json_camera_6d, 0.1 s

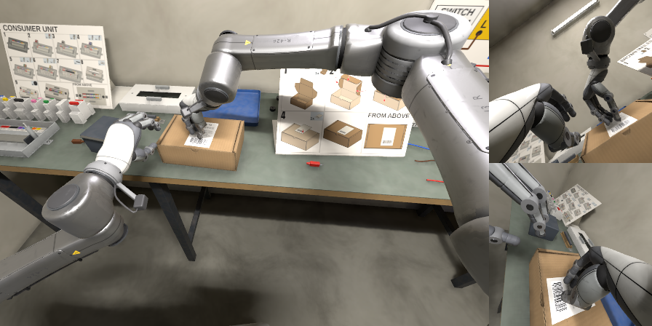R -141 -92 642, -4 65 76, -66 -59 47, 13, tips 16 36 135, 24 65 136, 7 65 135, -11 65 131. L -230 -65 548, 13 -19 97, -9 97 20, 30, tips 15 -28 134, 25 -74 136, 6 -74 136, -12 -74 132. Base. Camera 507, 0 -69 -73
{"right": {"position": [-0.141, -0.092, 0.642], "rotation": [-0.751, 0.485, -0.448, -0.659, -0.589, 0.467], "gripper": 0.013, "thumb": [0.016, 0.036, 0.135], "index": [0.024, 0.065, 0.136], "middle": [0.007, 0.065, 0.135], "ring": [-0.011, 0.065, 0.131]}, "left": {"position": [-0.230, -0.065, 0.548], "rotation": [0.987, 0.114, -0.109, -0.090, 0.975, 0.205], "gripper": 0.030, "thumb": [0.015, -0.028, 0.134], "index": [0.025, -0.074, 0.136], "middle": [0.006, -0.074, 0.136], "ring": [-0.012, -0.074, 0.132]}, "base": [0.000, 0.000, 0.000]}

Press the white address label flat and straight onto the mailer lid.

{"right": {"position": [-0.143, -0.079, 0.638], "rotation": [-0.750, 0.485, -0.449, -0.660, -0.588, 0.468], "gripper": 0.012, "thumb": [0.016, 0.036, 0.135], "index": [0.024, 0.065, 0.136], "middle": [0.007, 0.065, 0.136], "ring": [-0.011, 0.065, 0.131]}, "left": {"position": [-0.230, -0.065, 0.549], "rotation": [0.987, 0.115, -0.109, -0.091, 0.975, 0.204], "gripper": 0.030, "thumb": [0.015, -0.028, 0.135], "index": [0.025, -0.074, 0.136], "middle": [0.006, -0.073, 0.136], "ring": [-0.012, -0.073, 0.132]}, "base": [0.000, 0.000, 0.000]}
